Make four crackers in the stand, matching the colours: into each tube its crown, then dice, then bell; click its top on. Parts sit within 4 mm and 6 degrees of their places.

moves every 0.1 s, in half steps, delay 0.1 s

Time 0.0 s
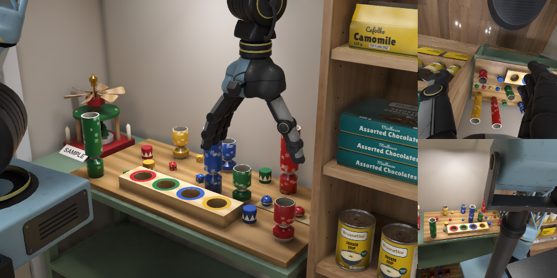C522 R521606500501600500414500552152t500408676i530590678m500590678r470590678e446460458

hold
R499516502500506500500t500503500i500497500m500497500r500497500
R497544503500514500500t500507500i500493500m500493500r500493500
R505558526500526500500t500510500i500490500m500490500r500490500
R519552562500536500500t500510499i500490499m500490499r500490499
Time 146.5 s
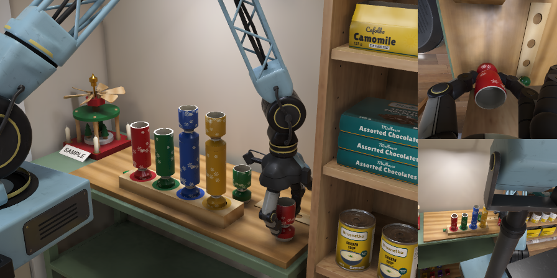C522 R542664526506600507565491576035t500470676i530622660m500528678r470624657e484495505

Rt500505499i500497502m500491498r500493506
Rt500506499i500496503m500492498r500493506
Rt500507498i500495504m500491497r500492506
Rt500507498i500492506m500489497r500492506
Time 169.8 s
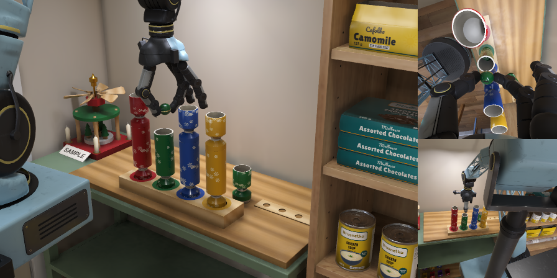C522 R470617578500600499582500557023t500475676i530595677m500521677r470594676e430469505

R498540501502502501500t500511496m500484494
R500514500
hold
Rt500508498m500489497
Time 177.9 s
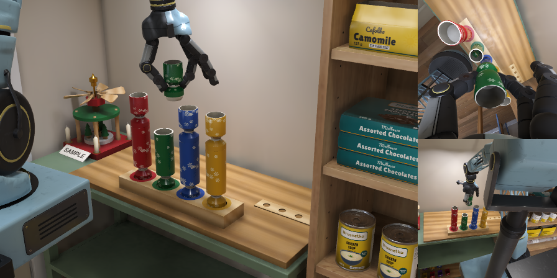C522 R474597577509600503596491527028t500473675i530595676m500524678r470594676e423462493

R476594503499490502500
R493576502
R499542498502498501500
R501516498
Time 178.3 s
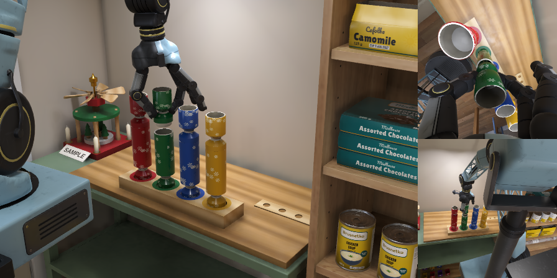C522 R469616578508600502594491533028t500473675i530595676m500524678r470594676e424467503

hold
hold
R501508498506500508500
R501516496513500514500
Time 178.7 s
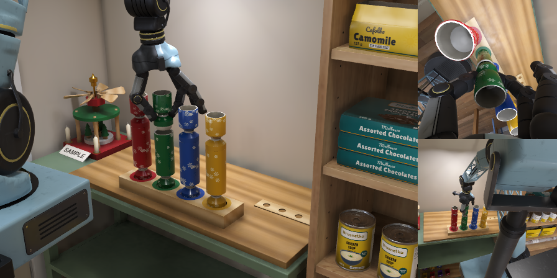C522 R469616578507600504594492533028t500472675i530595676m500524678r470594676e425467503

R506522495511502512500
R502520499505500506500
R498514501
hold
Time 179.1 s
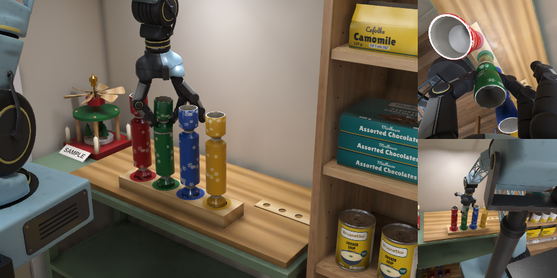C522 R469620578501600509594496533028t500473675i530595676m500524678r470594676e429467503

hold
hold
hold
hold
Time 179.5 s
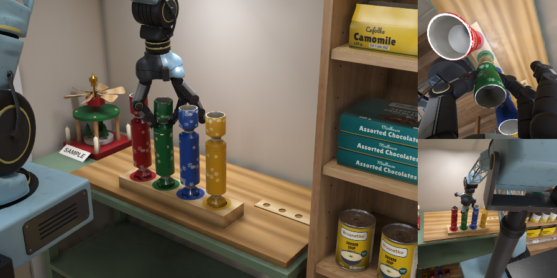C522 R469620578501600509594496533028t500473675i530595676m500524678r470594676e429467503

R500502500
R500506500
R500510500
R500514500
